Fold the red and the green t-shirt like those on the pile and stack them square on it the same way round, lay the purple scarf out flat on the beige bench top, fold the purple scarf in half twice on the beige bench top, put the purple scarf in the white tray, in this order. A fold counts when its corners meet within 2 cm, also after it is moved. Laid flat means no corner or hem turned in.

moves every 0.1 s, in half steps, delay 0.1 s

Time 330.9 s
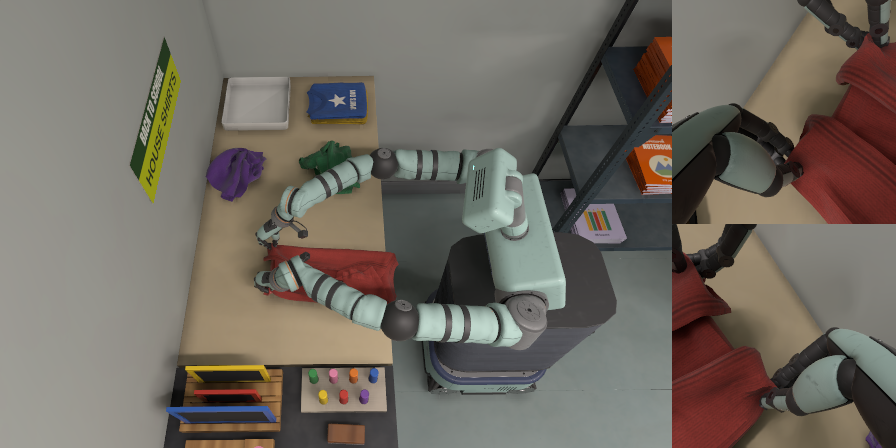C559 R448817425502600500404502473001t514529606i517543606m507542607e533779471 L450818390502600500597498474000t515464603i519452605m504453604e536764346

R541438497 L539436496499500496500i498514494e516458484
R547440497499502496500 L546440495e518454479
R554442497 L552444497501500496500
R559448495499500496500 L554448495499500496500
R563456496 L559456493499500496500
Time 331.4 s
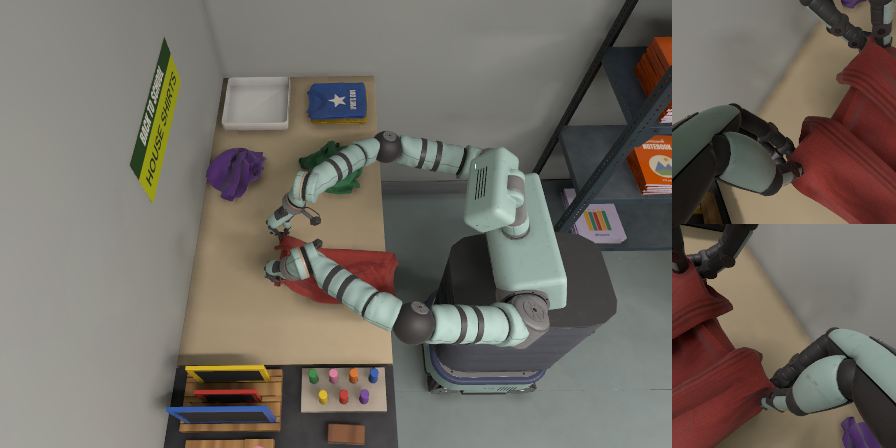C559 R459800424504600500403504474001t514529606i517543606m507542607e535769479 L461801389505600500596495474000t515464603i519452605m504454604e541750339

R565460497499500496500 L561460493499500496500
R568468493500500494500 L563466494499500496500e527466477
R572472493e513472523 L568472493500500494500e529468476
R573478495501500496500 L570478494e529474472
R574480494500500494500 L570480494499500496500e531476470
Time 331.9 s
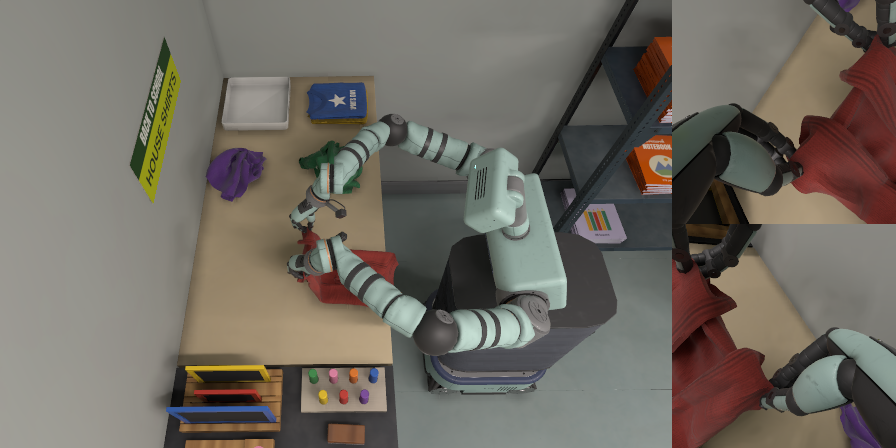C559 R477791423508600500404507474001t514529606i517543606m507542607e539762489 L478791388509600500596491474000t515464603i519452605m504454604e550739330

R576490494 L572490493499500496500e525482475
R576500494499498496500 L570498492499500496500e526486473
R574504494500498494500 L570502494500500494500e525486475
R574508494500500494500 L572508495e522490478
R574512494 L570514494499500496500e514504471
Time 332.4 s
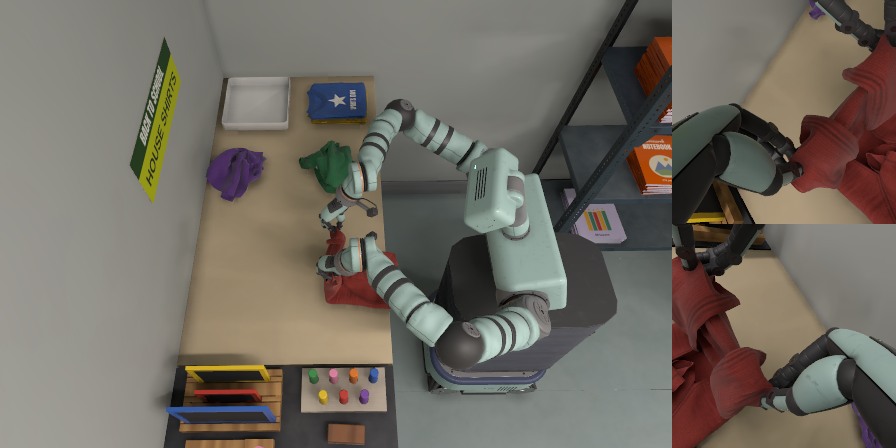C559 R500790421511599500404511474001t514529606i517543606m507542607e545755497 L499790386512599500596488474000t515464603i519452605m504454604e562731319

R572518493499500496500 L568518493500500494500e508512469
R568526493500500494500 L563526494
R566536493500500494500 L563536496499500496500e503514478
R561542495500500494500 L558542497500500494500e495524477
R556546496 L553546495
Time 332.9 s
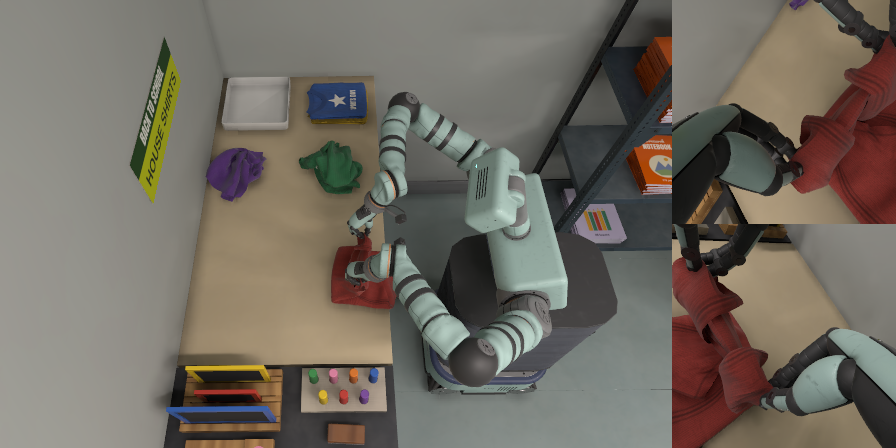C559 R519797420515599500405514474001t514529606i517543606m507542607e547754500 L517798384516599500595485474000t515464603i519452605m504454604e564734312

R550552496500500494500 L546552496499500496500
R541556497 L539558498500500494500
R530562498499500496500 L530564498
R522564497500500494500 L522564497499500496500
R515554499 L513552498
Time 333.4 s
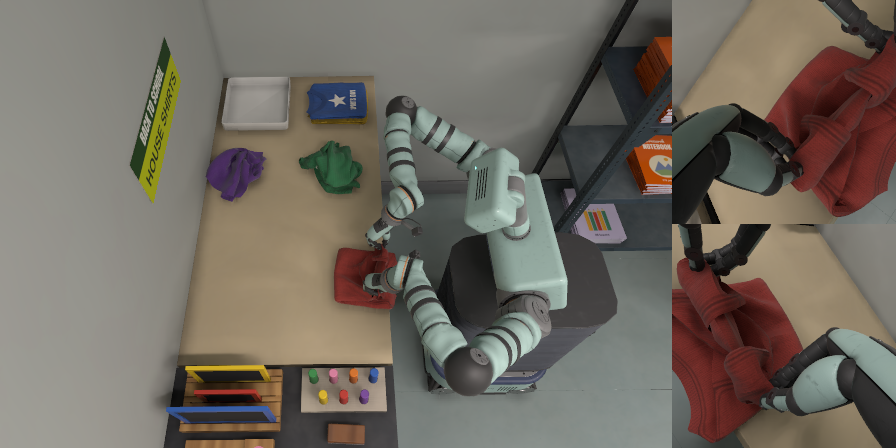C559 R530814419519598500405518474001t514529606i517543606m507542607e544761499 L527814383520598500595481475000t515464603i519452605m504454604e560739311

R508536501 L506536500501502498500
R504516499 L504518501
L504502501501500498500
R502498501
hold
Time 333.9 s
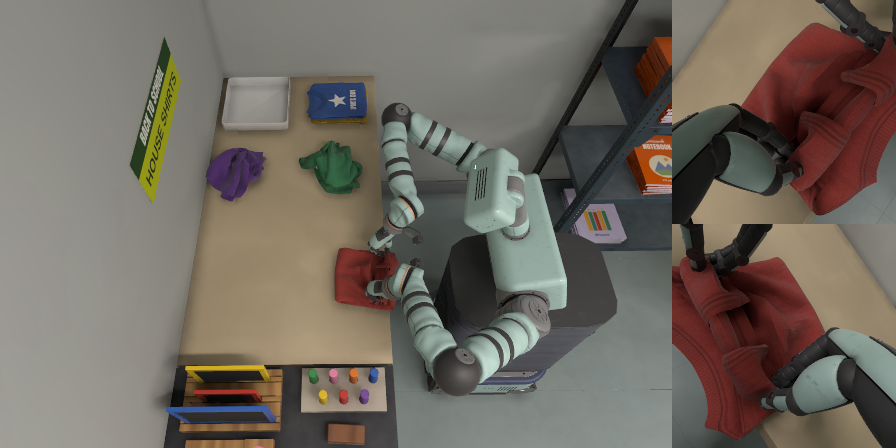C559 R531821418520598500405520474001t514529606i517543606m507542607e543764499 L529821383522598500594479474000t515464603i519452605m504454604e558741311

hold
hold
R500498500 L500498500
L498500499
R500498500
hold
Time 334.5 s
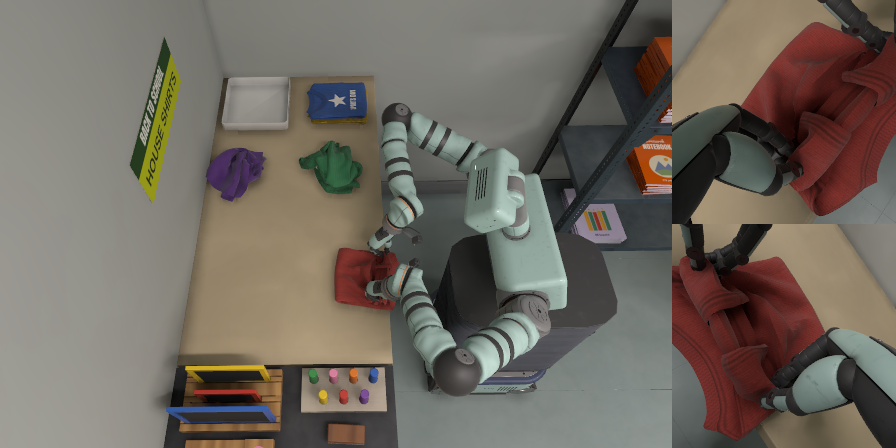C559 R531821419520598500405520474001t514529606i517543606m507542607e543764499 L528822383522598500594479474000t515464603i519452605m504454604e558742311

L502496501
hold
R502490501 L500490500499500502500
R500480500499500502500 L498480499501500504500
R496470501501500504500 L496470501500500506500
R491464501500498506500 L490462499499498508500
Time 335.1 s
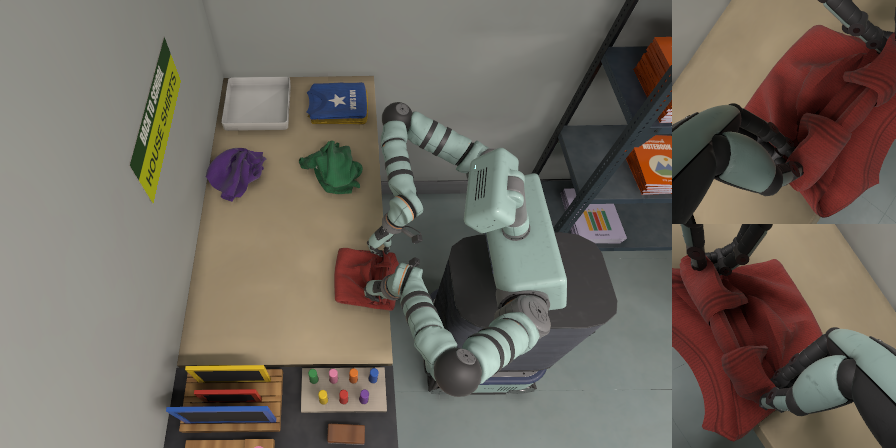C559 R530819418520598500405519474001t514529606i517543606m507542607e543763499 L528820383521598500594480474000t515464603i519452605m504454604e559741311

R487462502500498506500 L484460499499498508500
R483464501500500506500 L481462500499500508500
R475466500 L475466498500500506500
R466468499 L465468497
R471478499499500502500 L469478498
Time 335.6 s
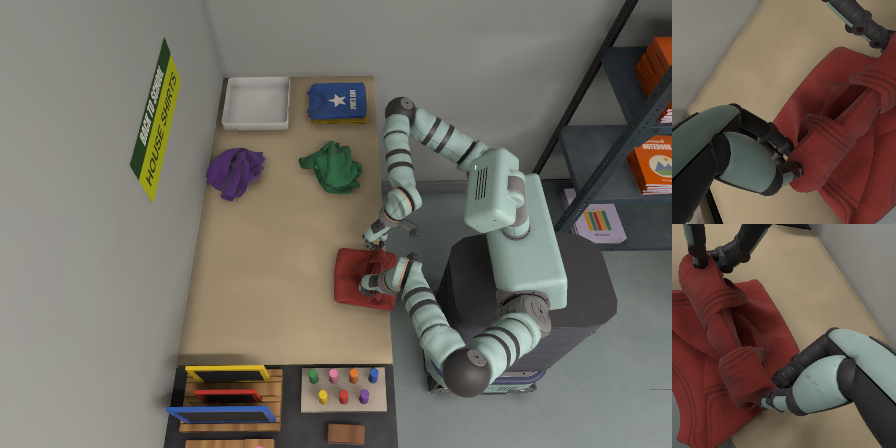C559 R525810419515599500405514473001t514529606i517543606m507542607e545758500 L522810383514599500596487475000t515464603i519452605m504454604e562738310

R485494499 L484494499
R500514500 L499514497e492504506
R512534502 L509534499
R516542501 L517542499
R519540500 L521538501
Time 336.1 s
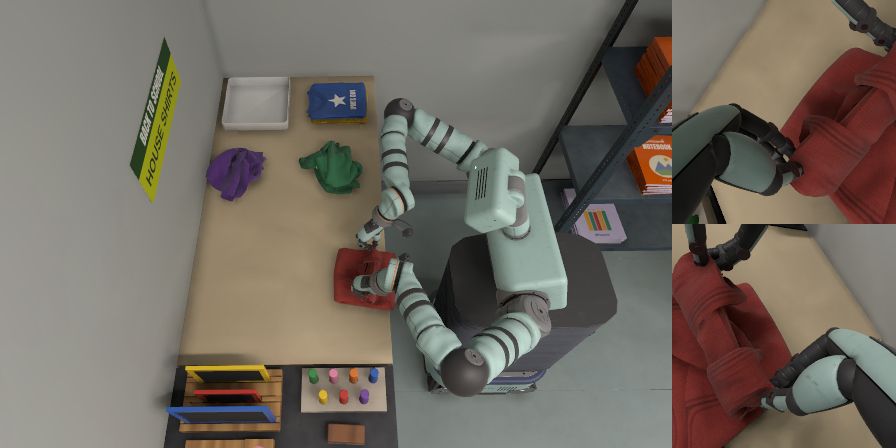C559 R522812419514599500405514473001t514529606i517543606m507542607e544760500 L518812382513599500596487475000t515464603i519452605m504454604e561739311

R519530500 L521530501
R519520500 L517520499
R515510501 L513510500
L506502500
hold
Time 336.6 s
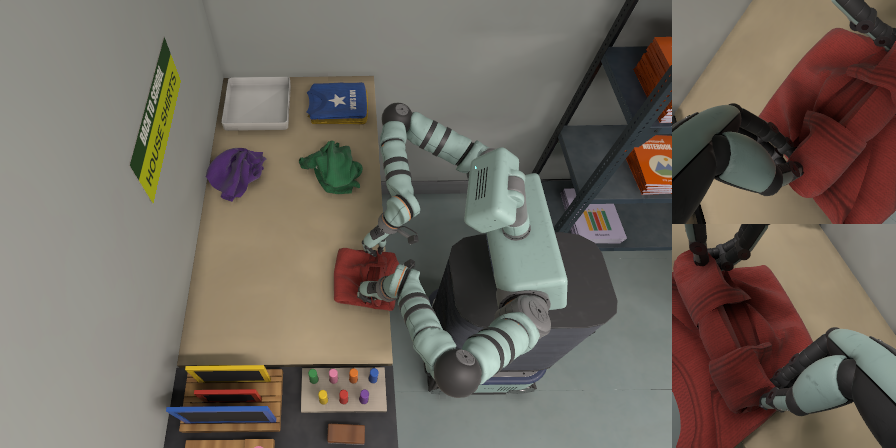C559 R526820419514599500405513473001t514529606i517543606m507542607e543764499 L522820382513599500596487475000t515464603i519452605m504454604e558742311

hold
hold
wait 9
R496480501 L497480501
R489462501501500503500 L492462504499500502500
R482450502501500504500 L485450506499500504500
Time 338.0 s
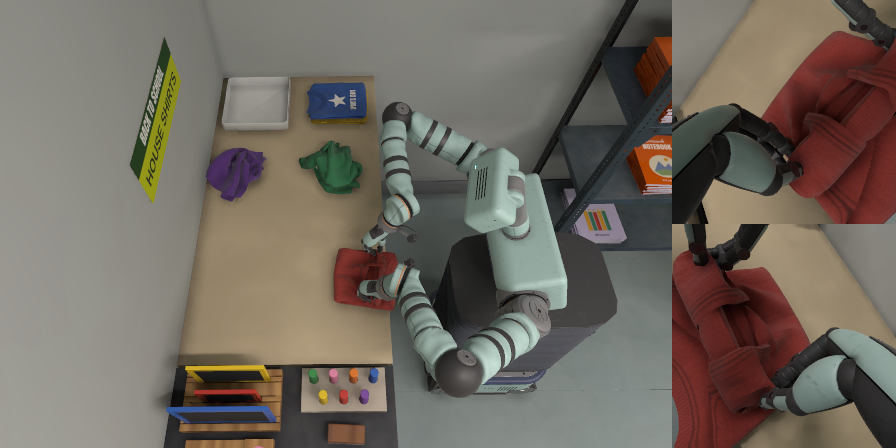C559 R525818419514599500405513473001t514529606i517543606m507542607e543763500 L522817382513599500596487475000t515464603i519452605m504454604e559741311

R476442502501500504500 L479442506499500504500
R469440504501500504500 L472442507501500504500
R465444505500500506500 L468444506501500504500
R460448505500502506500 L462446506500500506500
R456448506500502506500 L456448506500500506500
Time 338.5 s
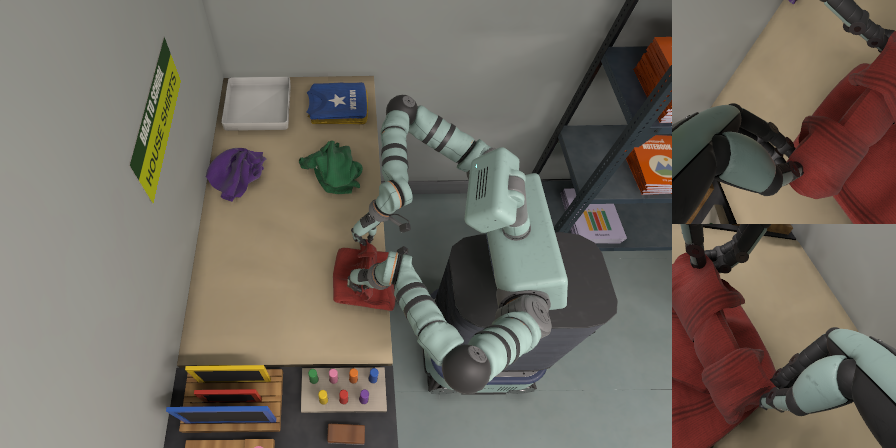C559 R516803420509600501404509473001t514529606i517543606m507542607e546757500 L514803384509600500596491475000t515464603i519452605m504454604e562737312

R452454505500500506500 L452456505500500506500
R449460506500500506500 L447462505500500506500e488496521
R445468507500500506500 L445468507500500506500
R441474507500500506500 L442472508500500506500
R437478506500500506500 L441478507500500506500
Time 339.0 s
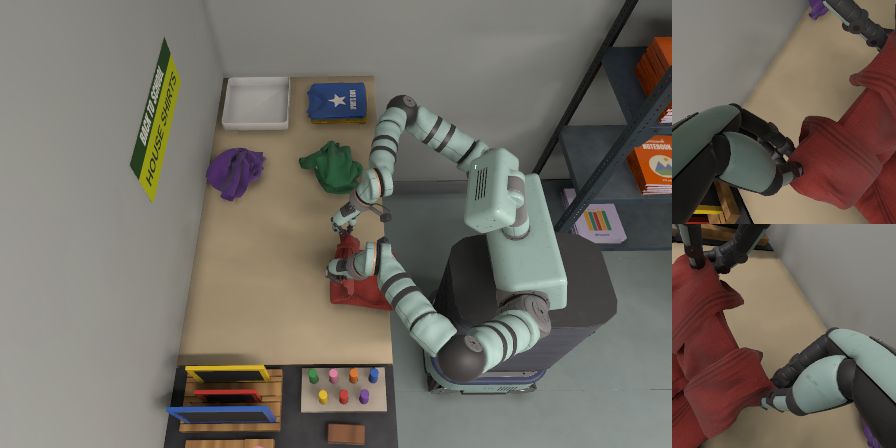C559 R501793421505600501404505474001t514529606i517543606m507542607e545755498 L499793386505600500597495475000t515464603i519452605m504454604e560735316

R437484506500500506500 L443484506500500506500
R446500505500500506500 L451500502500500506500
R463516502499500504500 L464516500
R499526497500500500500 L496524499500500500500
R535530495499500497500 L531528496501500498500
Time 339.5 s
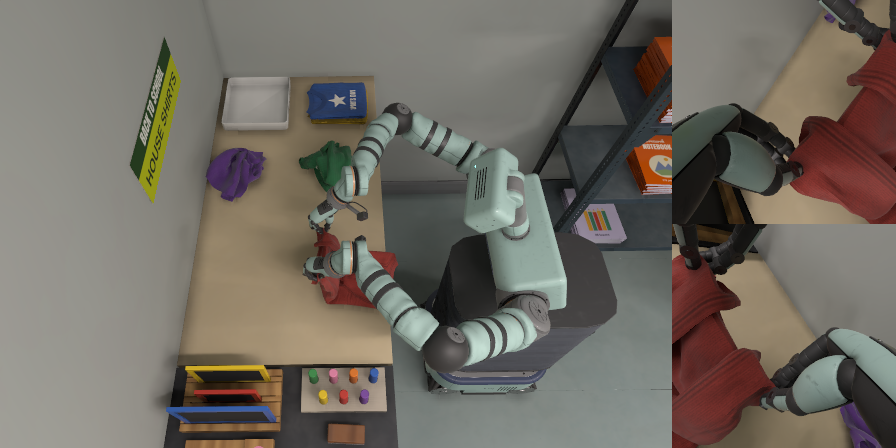C559 R487793422502600500404502474001t514529606i517543606m507542607e542759495 L485793387501600499597498475000t515464603i519452605m504454604e553739322

R559528495499500496500 L555530493501500496500
R570528492500500494500 L566528493500500494500
R566532493500500494500 L561532493500500494500
R557536494500500494500 L555534493500500494500e508500488
R553538495500500494500 L554536495501500492500
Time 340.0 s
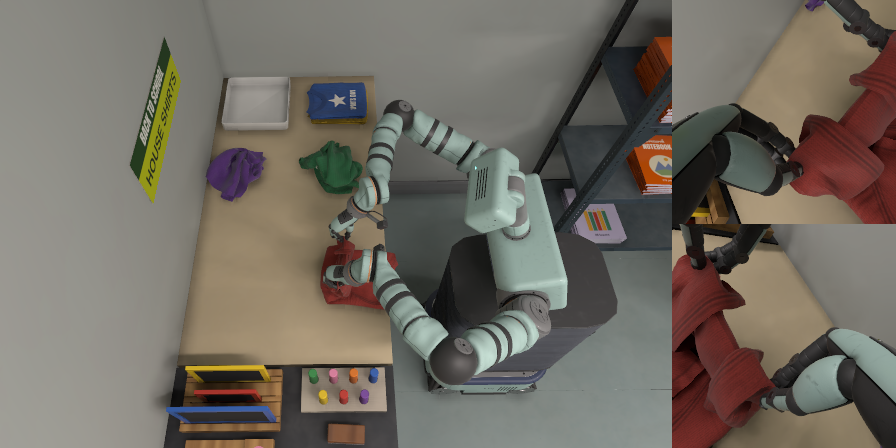C559 R503803420506600500404506474001t514529606i517543606m507542607e544760498 L500803385506600500597495475000t515464603i519452605m504454604e556739316

R552536497500500494500 L554538495500500494500
R554536495500500494500 L554538495500500494500
R555536493500500494500 L553536495500500494500
R555536493500500494500 L551536494500500494500
R551536494500500494500 L551536494500500494500
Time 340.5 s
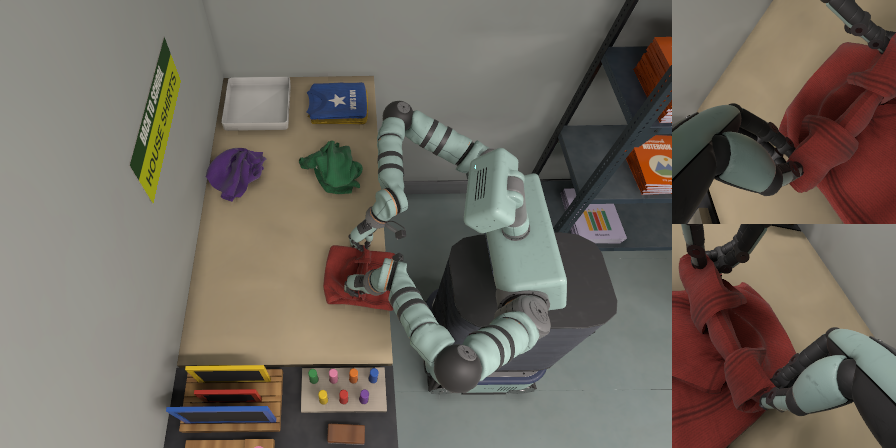C559 R517814419511599500404511474001t514529606i517543606m507542607e544762500 L514814383511599500596489475000t515464603i519452605m504454604e558740313

R539528496 L539530496499500496500
R528518499 L526518498499500497500
R515508499501500498500 L515508499
hold
hold
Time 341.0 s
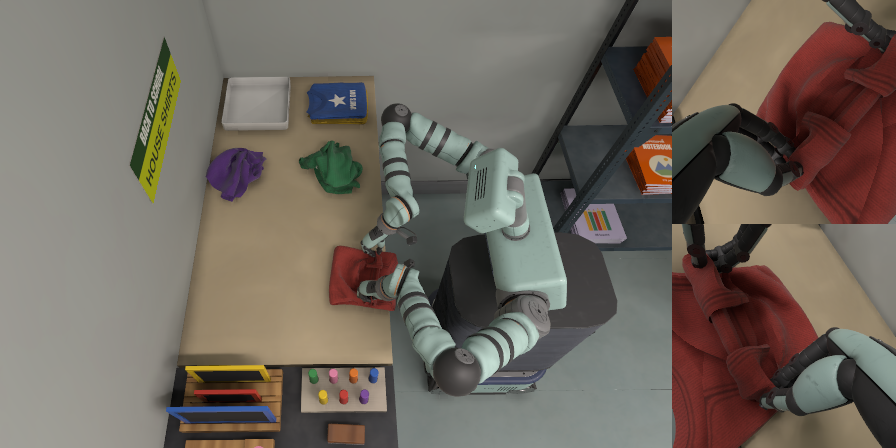C559 R525820418514599500404513474001t514529606i517543606m507542607e543764499 L522820383514599500596487475000t515464603i519452605m504454604e558742311

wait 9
Rt501528488i499486493 Lt500485493i498513495m500504498
Rt500515494i500499499m497500498 Lt499496498i498504498m500497500
Rt499495498i500513500m497514499 Lt498513501i499491500m500487501
Rt498483499i500521500m497521499 Lt498522502i499483500m500482501
Rt499480499i500520499m498519499 Lt499524501i500482500
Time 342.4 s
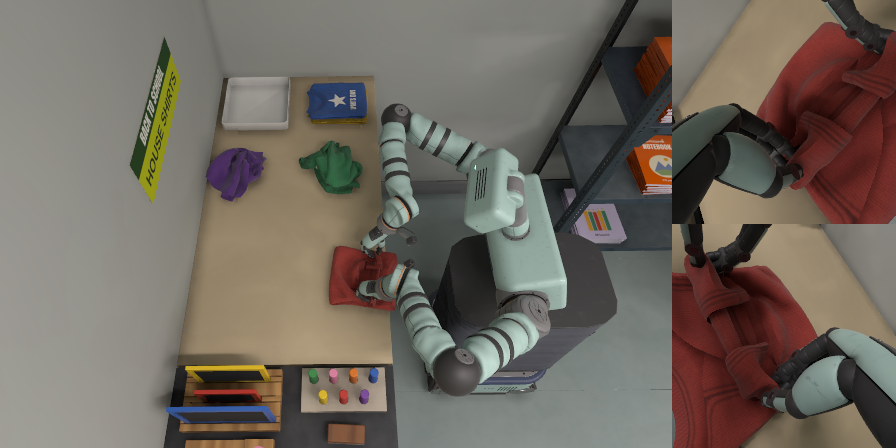C559 R525820418514599500404514474006t514530605i518549606m505549606e543764499 L522820383514599500596487475008t513468603i518449605m504447605e558742311

Rm499514499 Lt500515501i500488500m500491500
Rt500494499i500505499 Li500496500
Rt500499500m500503500 Lt500501500
hold
hold
hold
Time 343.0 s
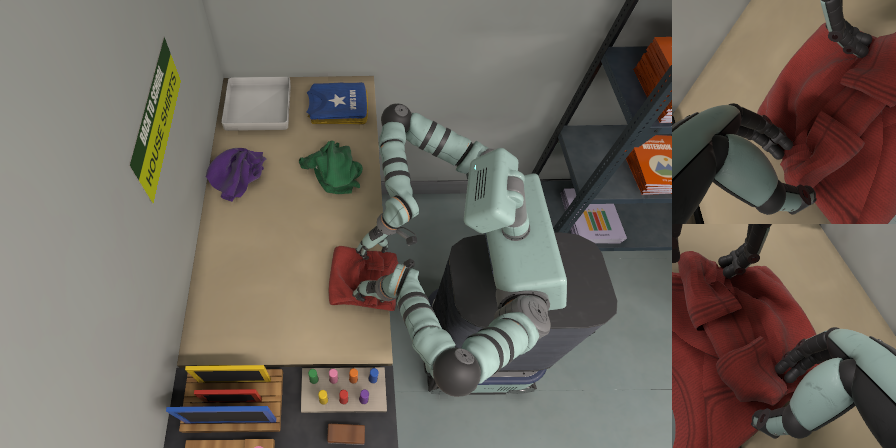C559 R525820418514599500404514474040t513513605i518566605m503566605e543764499 L522820383514599500596487475040t513487604i518434605m504435605e558742311

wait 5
R502496501 L502496501
R502492501499498497500 L502492501501500498500
R500484500499498496500 L499484502500500494500
R494474500499500489500 L493474502499500489500
R487468500501500485500 L487468502501500485500
R485470501501500485500 L484470503501500484500
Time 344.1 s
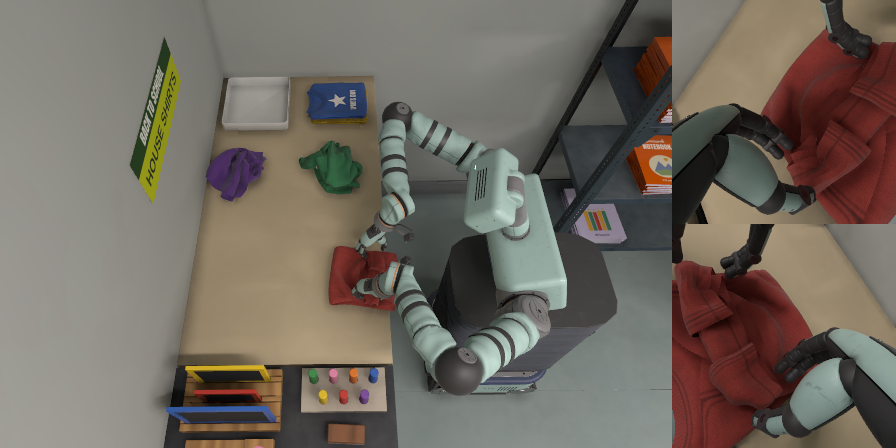C559 R524815418522598500406521473040t513513605i518566605m503566605e543762499 L520815383522598500594479475040t513487604i518434605m504435605e559740312

R480476502499500485500 L480476504499500483500
R474480502499500483500 L475482506499500483500
R472486503499500483500 L472486507499500483500
R476492502500500487500 L477490505500500487500
R485494501501500492500 L486494504500500494500
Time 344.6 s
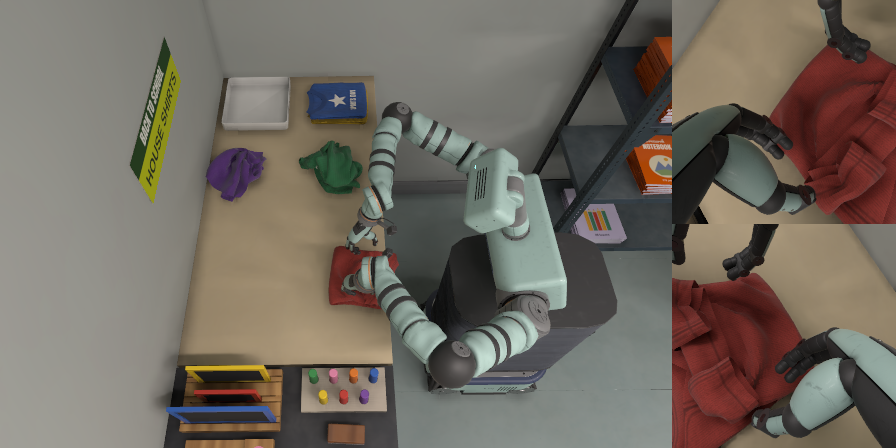C559 R517811419535594500410534473040t513513605i518566605m503566605e543762498 L514811384536593500590465475040t513487604i518434605m504435605e556741315

L495496502501500498500
hold
R502496501
hold
R502500501 L501500498
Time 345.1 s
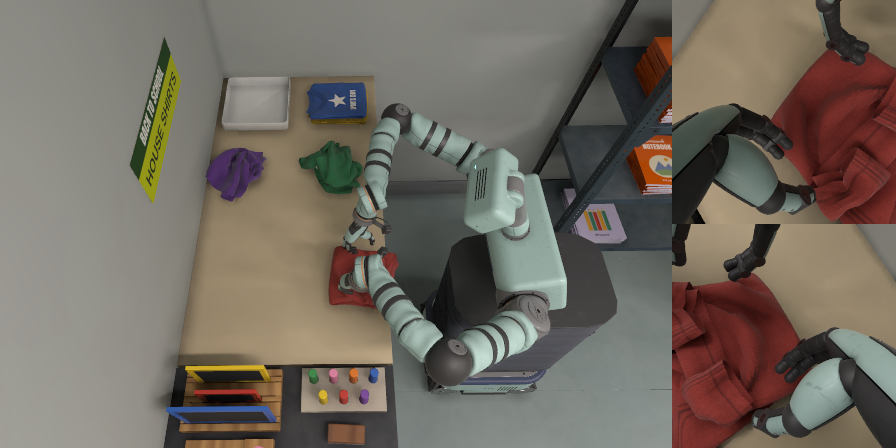C559 R516811419538593500411536473040t513513605i518566605m503566605e542762497 L513811385538593500590464474040t513487604i518434605m504435605e555742316

R502508501501500498500 L503506492499500497500
R504514501 L504514489
R506520502499502497500 L505522487501500498500e495510496
R509524503499502496500 L507526485501500498500
R512524502 L510524491499500497500
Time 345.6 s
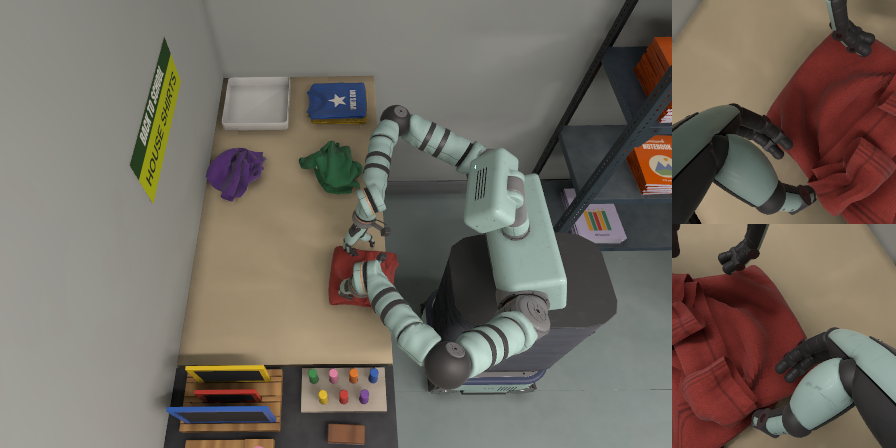C559 R517815419539592500411538474040t513513605i518566605m503566605e542764497 L513815382540592500589462474040t513487604i518434605m504435605e554743315

R516522501501500498500 L513522494499500496500
R523518501499500496500e497520503 L520518496
R529512501499500496500 L528512499499500496500
R534504501499500496500 L532504500
R534498501499500496500 L535498501499500496500
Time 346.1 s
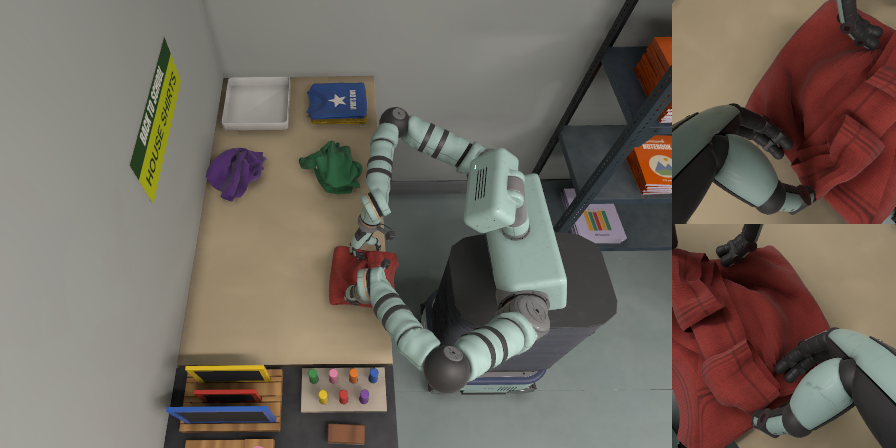C559 R522821419543590500413541474040t513513605i518566605m503566605e542767498 L518821381543590500587458475040t513487604i518434605m504435605e554745314

R534494501500500494500 L535494501500500494500
R534494501501500492500 L534492499500500494500
R532492500501500492500 L532492498500500494500
R530488500500500494500 L532490500501500492500
R530488500500500494500 L532486500501500492500
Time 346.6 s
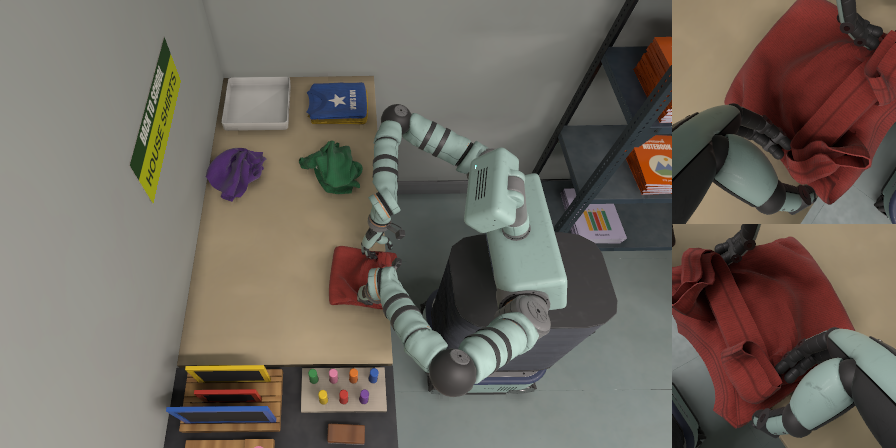C559 R531820419548588500415546474040t513513605i518566605m503566605e543766500 L527820381548588500585454475040t513487604i518434605m504435605e556743312

R530490500501500492500 L532486498501500492500
R530490500501500492500 L532488498499500491500
R532492500499500491500 L534492499499500491500
R532494500499500491500 L534494501501500492500
R534496501501500490500 L532496500501500490500
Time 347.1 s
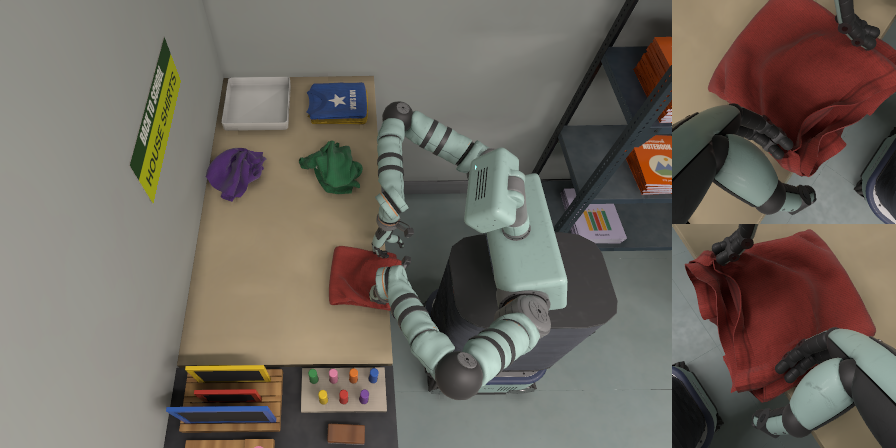C559 R539818419554584500419552474040t513513605i518566605m503566605e544763500 L536818380554584500581447475040t513487604i518434605m504435605e559742310

R534498501501500490500 L532496498499500489500
R532498500499500491500 L532496498499500491500
R534494501499500489500 L534494499499500491500
R529490501501500490500 L530490500501500490500
R523490500500500494500 L523490500501500492500
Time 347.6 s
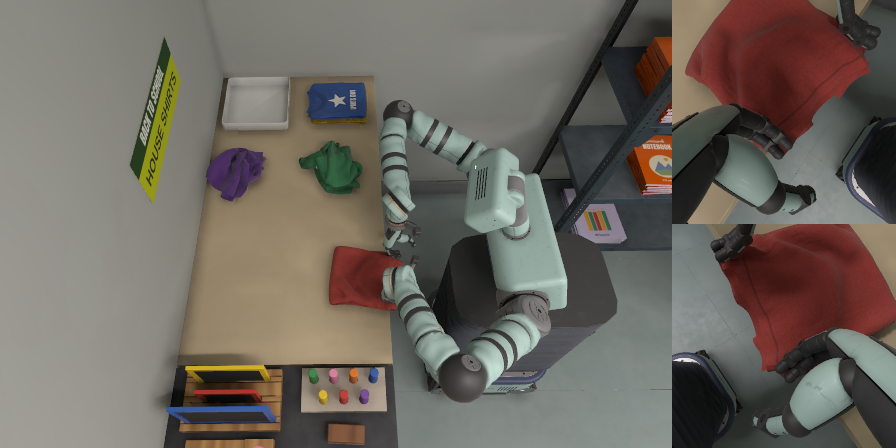C559 R548817420562578500424560474040t513513605i518566605m503566605e544762500 L545817380562579500576440475040t513487604i518434605m504435605e560742308

R515490499499500496500 L515492499499500496500
hold
R502496501
hold
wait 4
B496500500
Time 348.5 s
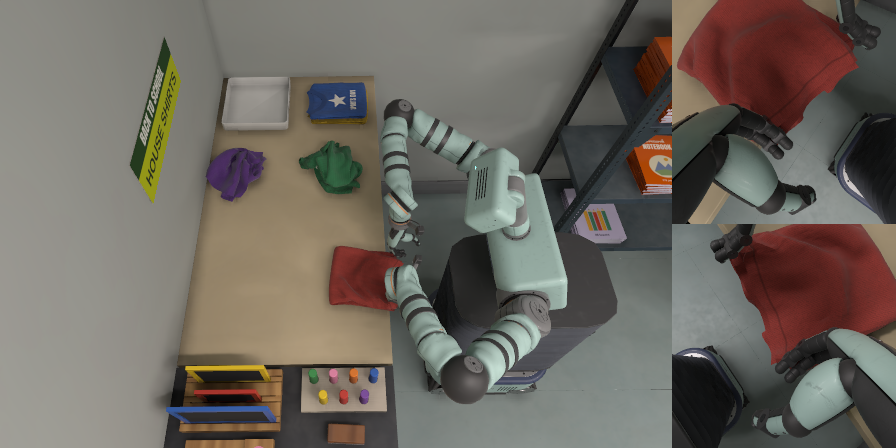C559 R551816419564577500426562474040t513513605i518566605m503566605e544761500 L547816380564577500574438475040t513487604i518434605m504435605e561741308

B486500500
B472501500
B459502500
B449502500
B443501500
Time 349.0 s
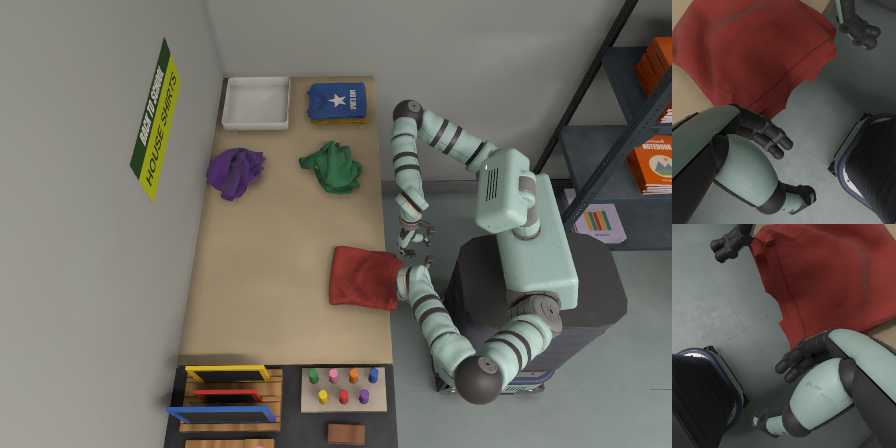C559 R561816419564576500426562474040t513513605i518566605m503566605e556761500 L558816380564577500574438475040t513487604i518434605m504435605e573741307

B443501500
B448502500
B456502499
L496500499 B467501499
B481500500
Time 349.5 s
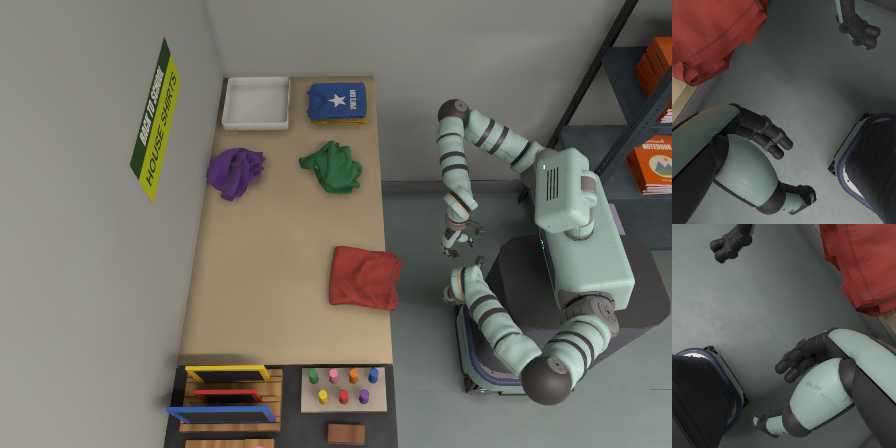C559 R592816418564577500426562474040t513513605i518566605m503566605e585762499 L588816379564577500574438475040t513487604i518434605m504435605e601741307

hold
hold
hold
hold
hold
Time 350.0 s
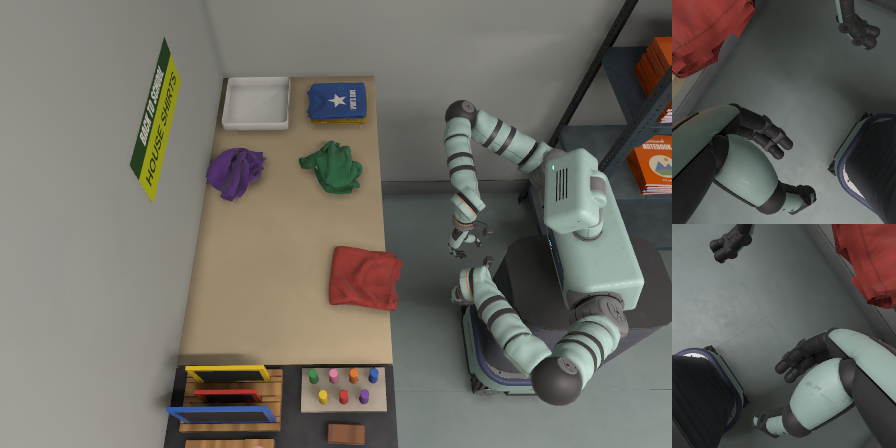C559 R595816418565576500426562474040t513513605i518566605m503566605e589762499 L592816379565576500574438475040t513487604i518434605m504435605e606742307

hold
R502498501
hold
hold
hold
